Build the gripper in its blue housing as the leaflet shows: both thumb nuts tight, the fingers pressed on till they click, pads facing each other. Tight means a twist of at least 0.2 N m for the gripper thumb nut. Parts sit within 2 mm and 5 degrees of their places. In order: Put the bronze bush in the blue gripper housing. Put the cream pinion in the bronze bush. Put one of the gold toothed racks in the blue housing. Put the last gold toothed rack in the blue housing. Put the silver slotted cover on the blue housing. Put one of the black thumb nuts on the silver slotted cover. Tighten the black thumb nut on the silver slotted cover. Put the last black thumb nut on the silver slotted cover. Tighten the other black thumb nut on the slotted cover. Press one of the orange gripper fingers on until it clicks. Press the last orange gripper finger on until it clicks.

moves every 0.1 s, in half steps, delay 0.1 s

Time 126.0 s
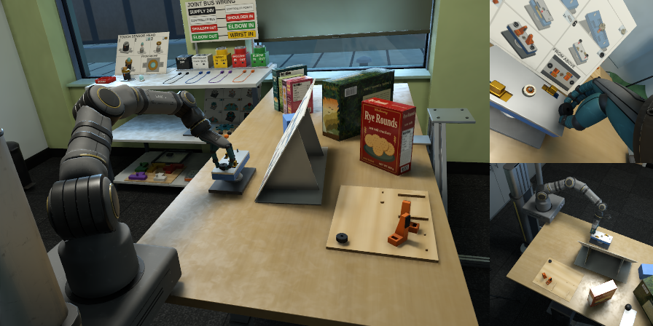C524 R472624517500600500593500462022t511521604i520556605m505555604e412556457

R498492501500352500500t500496500i500505500m500505500
R501494502500352500500t501497500
R501496502500360500500m500502501
R503494501502370499500t502500500
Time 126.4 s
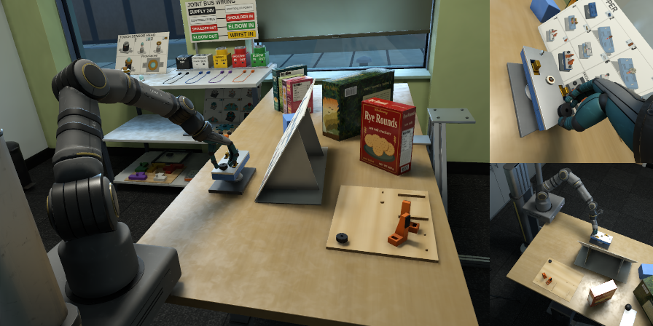C524 R472623517499600499592502538030t511518604i520560605m505560604e414539445

R503492501503386498500t501500500
R506490501504398500500
R506490501503400501500e644504436
R506490501503394501500m500501500e648526439
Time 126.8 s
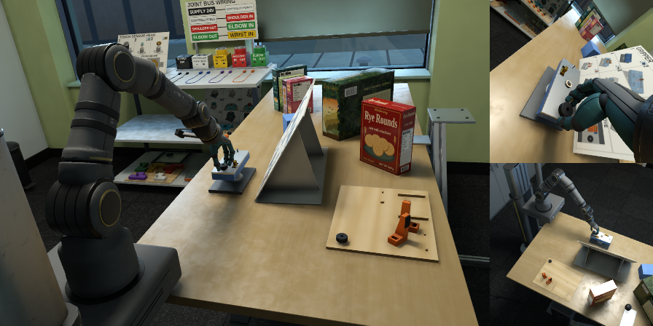C524 R472624517500600498549502587031t512518604i520561605m505560605e434532435

R506492501504380502500
R504494500505368504500
R504496500505358504500
R504496500503354505500
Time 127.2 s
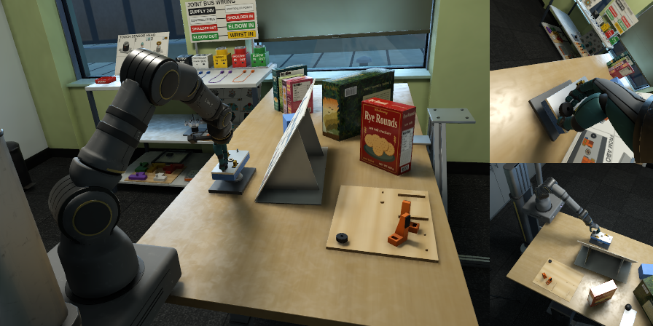C524 R472624517502600497490503599031t512518604i520561605m505561605e456538427

R503500501503352505500
R503504501500356504500
R503506498500392504500
hold
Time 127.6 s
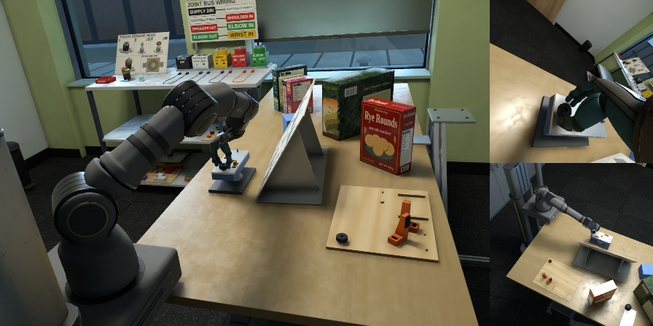C524 R472623517501600500422501562031t512518604i520561605m505561605e469556432

hold
hold
R501500497498498501500
R500500500
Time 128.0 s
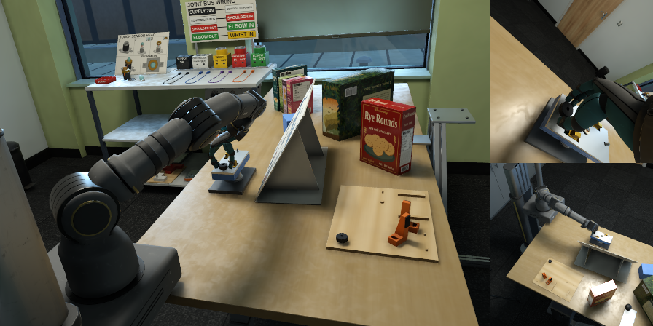C524 R472624517500600500408500539031t512518604i520561605m505561605e469564438

R500500500
hold
R500500500500502500500t500505500i500495500m500495500
R500500500500506500500
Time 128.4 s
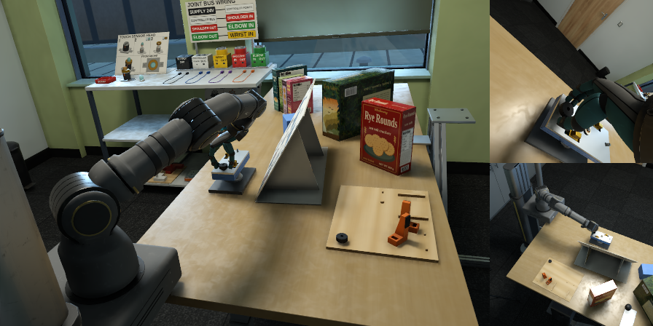C524 R472624517500600500408500538031t512518604i520561605m505561605e469564438

R500498500500512500500t500505500i500495500m500495500
R502498499500522500500t500505500i500494500m501495500
R502498499500548500500t500499500i500499500m501495500
R503498498500588500500t501502499i500498499m500499499
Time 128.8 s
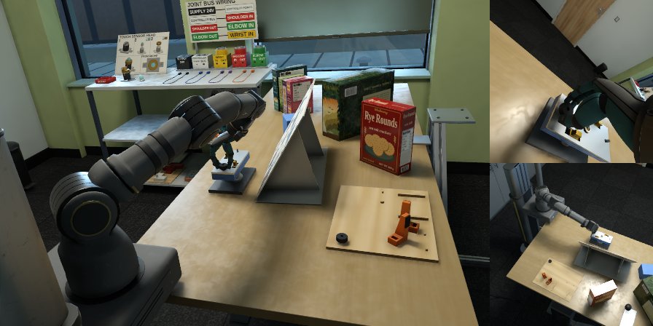C524 R472624517500600500411500545021t512522605i520556606m505556606e469563437

R503498498500626500500t501508498i499495498m499497498
R503494498500650500500t502514496i499493498m499494497
R503494498500656500500t503516496i499492498m500493498
R503494501500648500500m500494498
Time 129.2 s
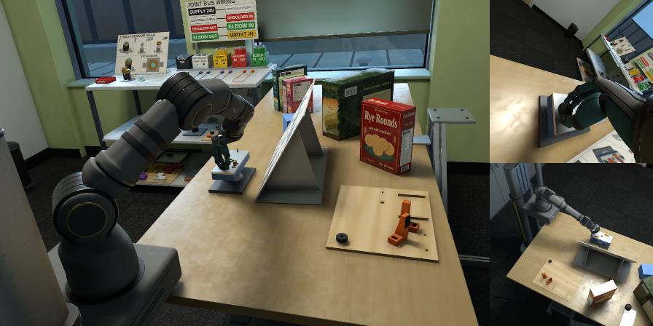C524 R472624517500600499456501590019t511523604i520555605m505554605e467549427

R501492502502636499500
R499490503503622498500i498492498
R499490503503610498500e345462554
R498490504503606498500e351486555
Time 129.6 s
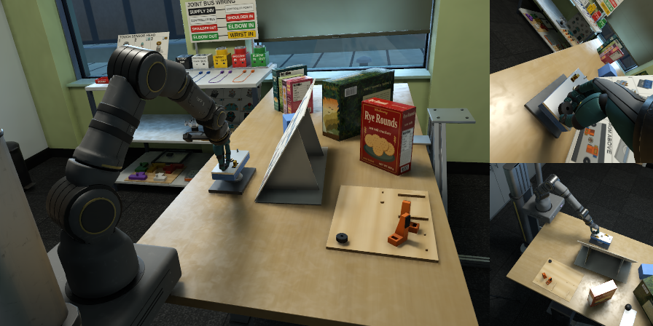C524 R472624517499600498534502594018t511523604i520555605m505553605e441533432

R498492504503608498500e354508558
R496494505502624496500e351534567
R495496503501642494500
R497498502500654493500
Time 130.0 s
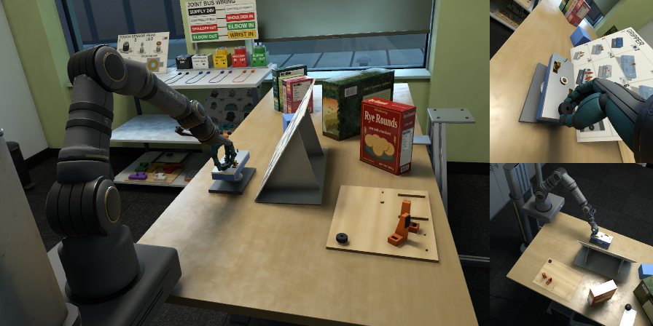C524 R472624517497600499578503563018t511523604i520555605m505553605e425534439

R497500502500660493500
R499500503500662496500
R499500503500658496500
R499500503499620498500t505515496
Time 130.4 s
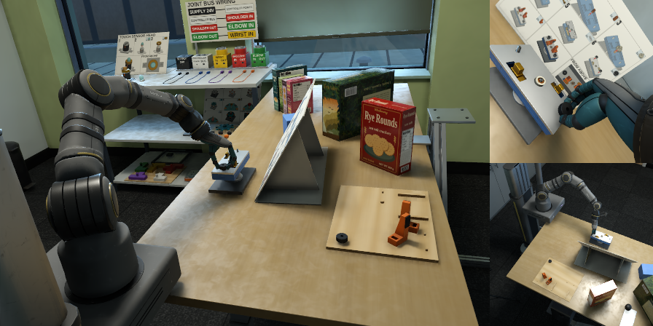C524 R472624517499600500598501482018t510523604i520554605m505553605e412547452

hold
hold
Rt506516495
hold
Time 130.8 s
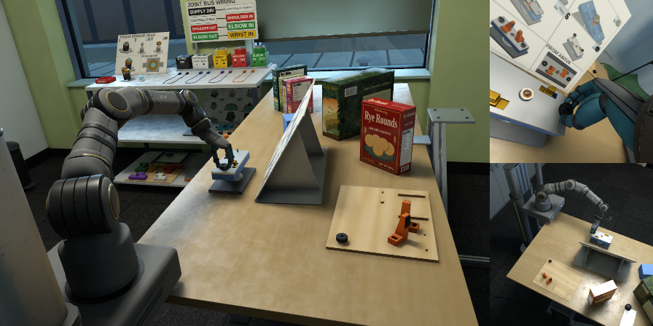C524 R472624517500600500583500444019t511523604i520554605m505554605e417560459

hold
R500500500499496498500t503509498i499496499m500497499
R500500500500486500500t500501500i500499500m500499500
R500496500500448500500t499499500i500501500m500501500
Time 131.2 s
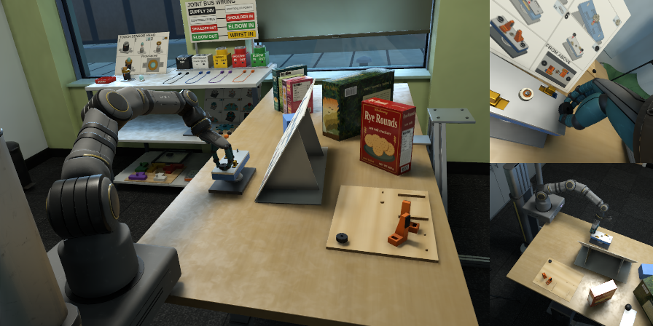C524 R472624517500600500583500445019t512523604i520555606m505554605e417560459

R500494500500406500500t500498500i500501500m500501500
R498492501500372500500t500498500i500502500m500502500
R498494501500358500500t500498500i500503500m500502500
R498494501500354500500t501497500i500504500m500505500
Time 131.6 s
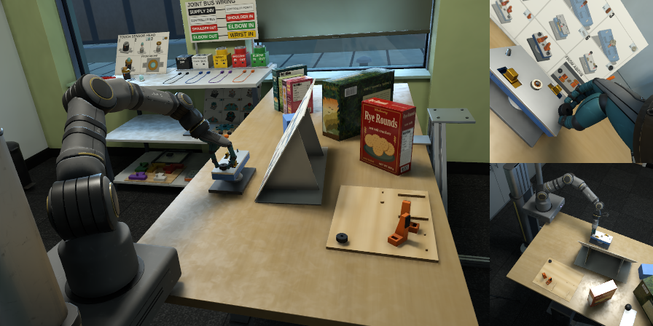C524 R472623517500600500599500490024t511520605i520557606m505556605e412550454

R500496500500354500500
R503494501500358500500
R503494501503368501500
R504492502504382500500t501500500
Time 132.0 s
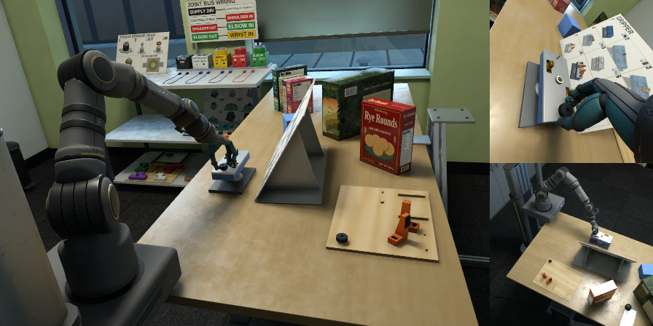C524 R472624517499600498577502563030t512518605i520560606m505561605e419536442

R504488502504396500500
R506488501504398500500e646508435
R506490501503394501500
R507494500502380503500
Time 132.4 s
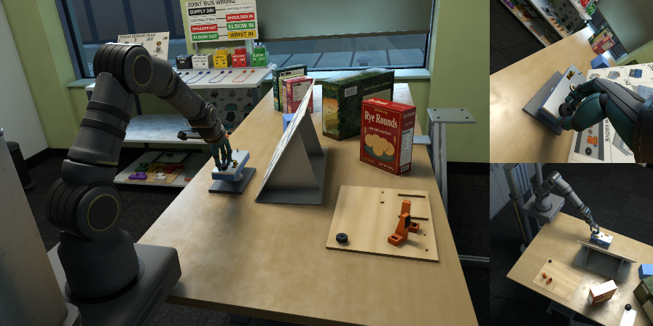C524 R472624517501600498529502596030t513518605i520560606m505561605e441532432

R507496500503368505500
R506496499506358506500
R504496500506354506500
R504500500503354505500
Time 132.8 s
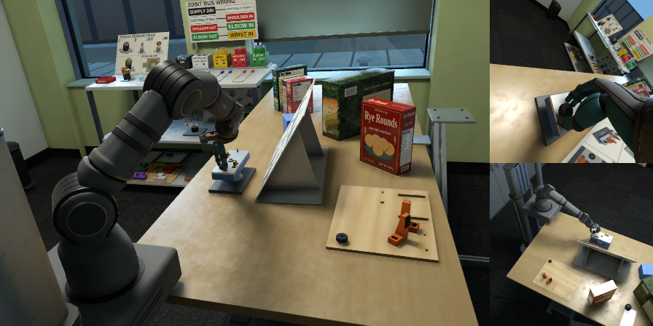C524 R471624517502600498459502591030t513518605i520560606m505561605e463543426

R504504500500360504500
R503506498500398504500
R502506496499442503500
hold
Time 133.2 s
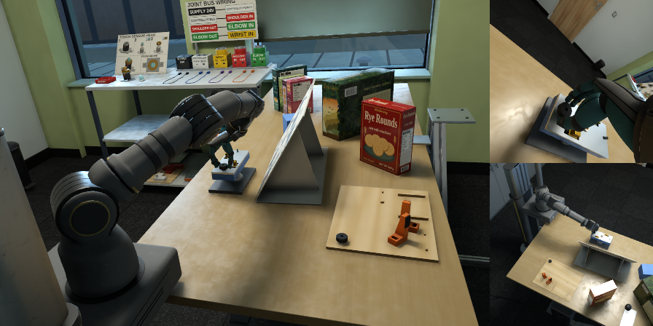C524 R472624517500600501410500543030t513518605i520560606m505561605e470562435

hold
R500500500498498501500
R500500500
hold
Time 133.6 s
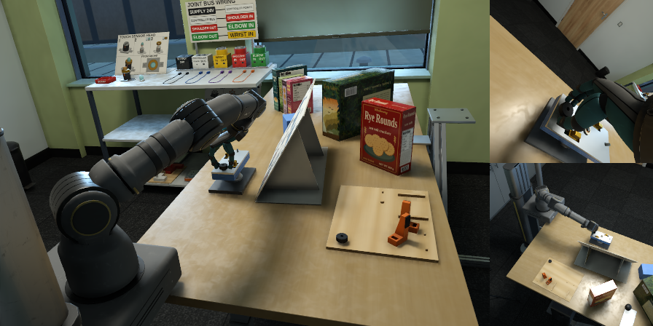C524 R472624517500600500408500538030t513518605i520560606m505561605e469565438

hold
R500498500500504500500t500505500i500494500m501495500
R500498500500510500500
R502500499500518500500t500505500i500494500m500495500
R501500497500534500500t499500500i500493500m500494500
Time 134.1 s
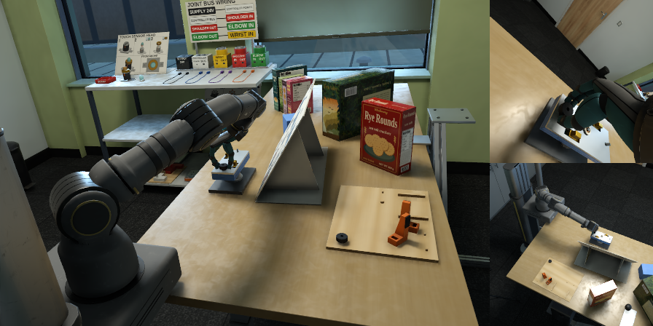C524 R472624517500600500408500540024t513521605i520557606m506558605e469565438

R502500499500572500500t500499500i500498500
R503498498500612500500t501506499i499496499m500498499
R506496499500642500500t502513497i499495498m500497498
R504492500500656500500t502517496i499491497m499494497
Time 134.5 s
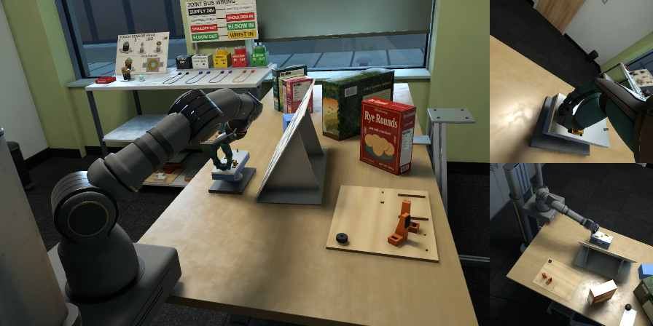C524 R472624517500600500425500566021t512521605i520554606m506554606e470557431

R503492501500652500500t502515496
R503492501502642499500t502515496i498490497m499492497
R501490502503626498500m500493497
R501490502503612498500
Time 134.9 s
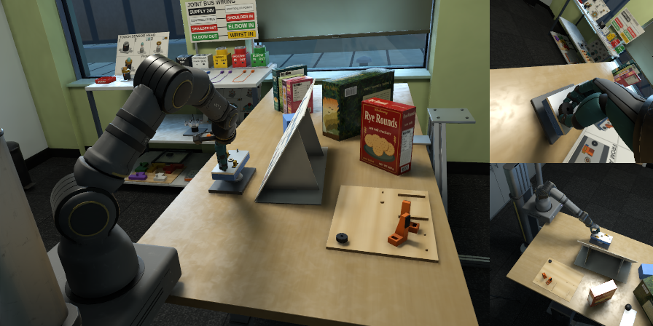C524 R472624517500600498497502600018t512523604i521554606m505554605e456538427

R499490503503604498500e350478553
R499490503502604499500e358500555
R498492504501616497500e358522560
R497494502500634496500
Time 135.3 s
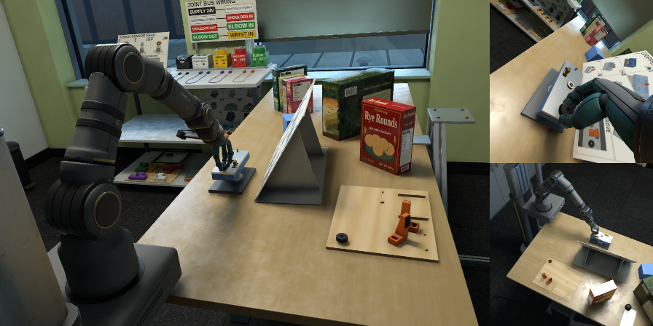C524 R472624517498600499554502584018t511523604i520554606m505554605e433532436

R496496500499650494500
R496498500500658493500
R497500499499662494500
R500500500499662494500
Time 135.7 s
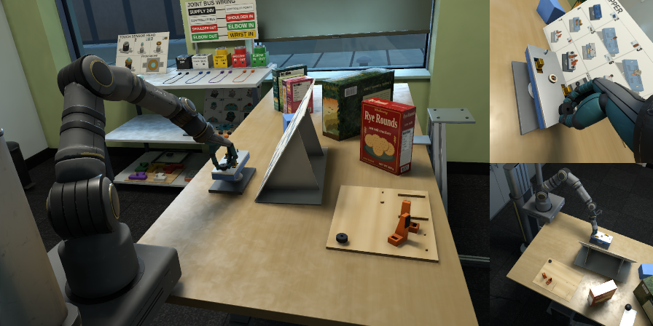C524 R472624517498600500597502523018t511523605i520554606m505554605e415541447

R498500501496636498500
R498500501496588498500
R497500499t505517495m500494498
hold
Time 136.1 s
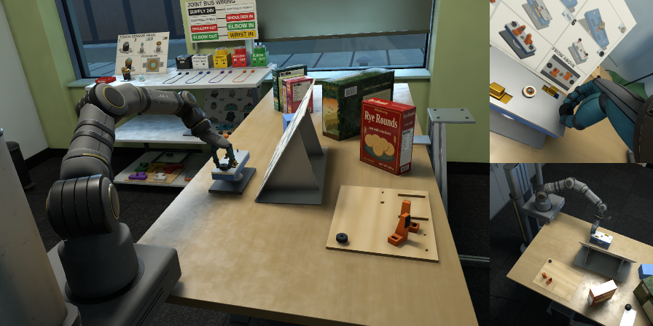C524 R472624517500600501586501449018t510522604i520553606m505554605e416558458

R497500499498504501500
hold
hold
R500498500500496500500t504512497i499493498m500494498
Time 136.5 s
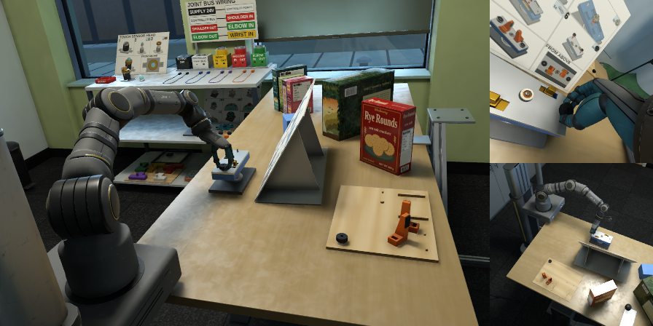C524 R472624517500600500583500444018t511523604i520553606m505554605e418560459

R498498501500486500500t501504499i499497499m500498499
R498496501500448500500t500499500i500501500m500501500
R498494501500406500500t499499500i500501500m500501500
R498492501500374500500t500498500i500501500m500502500
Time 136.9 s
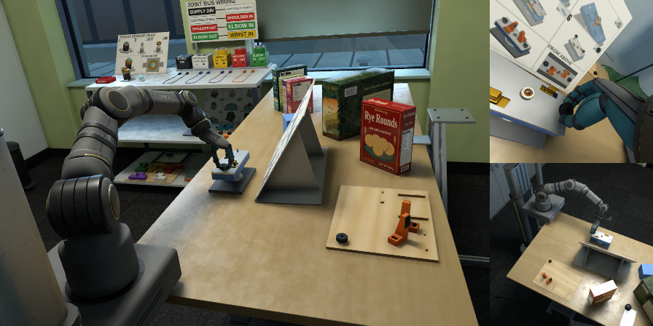C524 R472624517500600500587500450020t511522604i520555606m505555605e416558458

R497492499500358500500t500498500i500502500m500502500
R499494498500354500500t500495500i500507500m500505500
R500494500500354500500t501496500i500506500
R502496499500360500500t501498500m500502500
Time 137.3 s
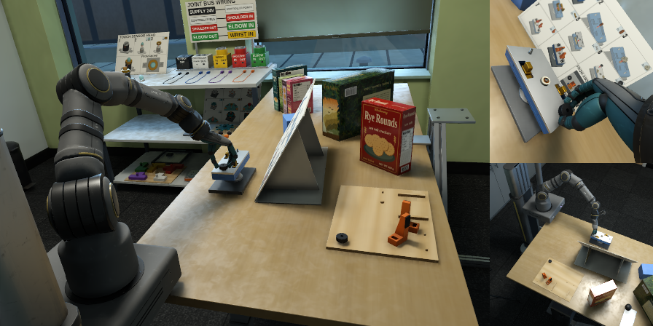C524 R472623517499600500598501519026t511519604i521558606m505559606e413542448

R503494501503370501500t501500500i499500499
R504492500503384501500
R506490501504396500500
R506490501503400501500t501500500e646508435
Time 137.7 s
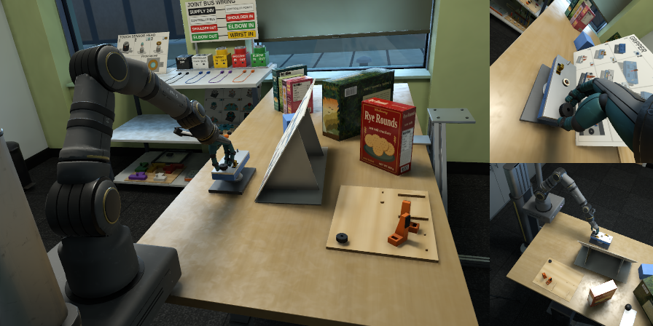C524 R471624517499600498555502584031t512517604i520561605m505561606e435532435

R508490502503396501500e651532437
R507494500502382503500e659562441
R507496500505368504500
R506496499506358506500
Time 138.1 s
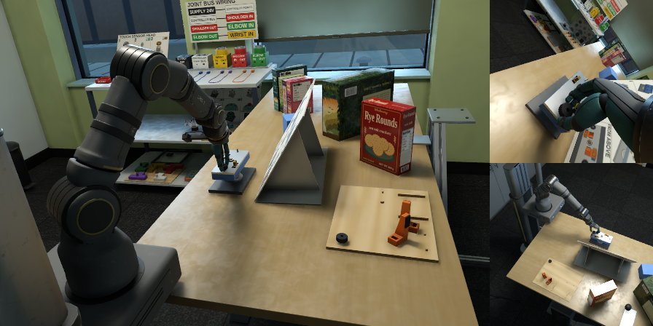C524 R472624517501600497508503600031t513517604i520561605m505561606e452536428

R504496500506354506500
R503500498503354505500
R502504499500358504500
R503506498499394503500
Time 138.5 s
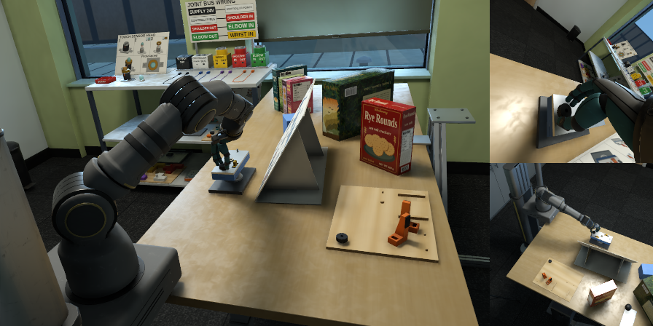C524 R472623517502600500435501576031t513517604i520561605m505561606e470553427

R502506496498436504500
hold
hold
hold
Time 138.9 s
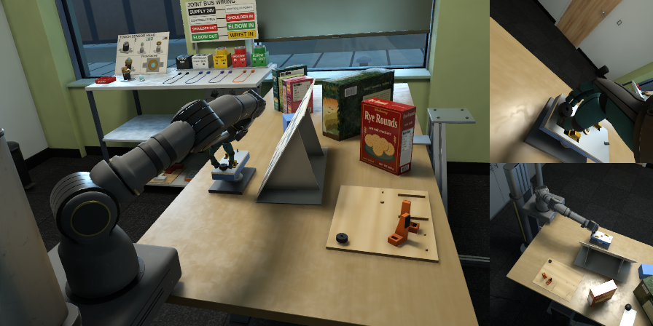C524 R472624517500600500408500539031t513517604i520561605m505561606e470566438

hold
R500500500500504500500t500505500i500496500m500494499
R500500500500510500500
R501500497500520500500t500505500i500496500m500494500
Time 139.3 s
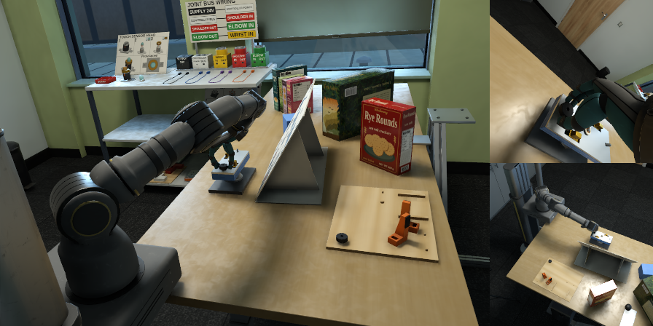C524 R472624517500600500408500539026t513519605i520559605m505558605e470566438

R501500497500534500500t500505500i500496500m500495500
R503498498500572500500t500499500i500496500m500501500
R503498498500610500500t500501499i501500500m500499499
R504494500500642500500t501507498i500499499m500496498
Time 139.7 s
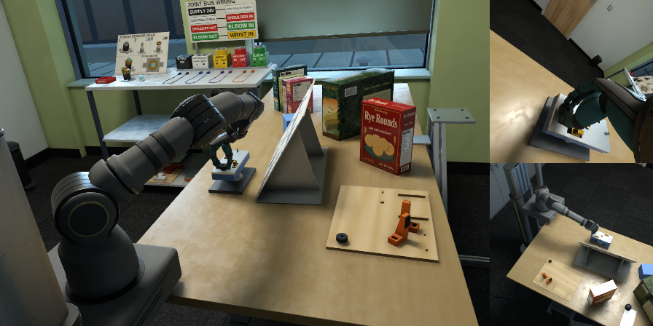C524 R472624517500600500419500559022t512521605i520556605m505556606e471562433

R504494500500656500500t502513497i499496499m500493498
R502494499500652500500t503516496i499493498m499492497
R500492500502642499500
R501492502503628498500
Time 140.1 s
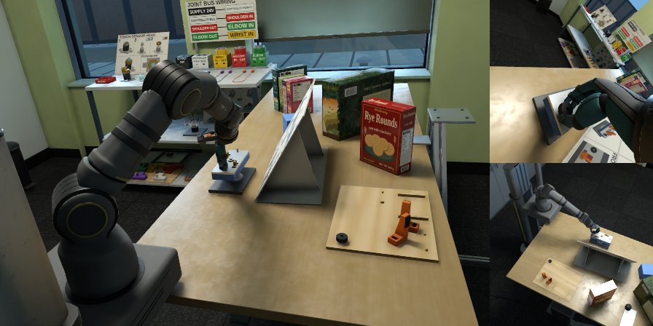C524 R472624517500600498487502599019t512523604i520555605m505554605e463543425

R499490503503614498500m500493498
R499490503503606498500e349474556
R498490504503606498500e358496555
R498494504503618498500e361518561
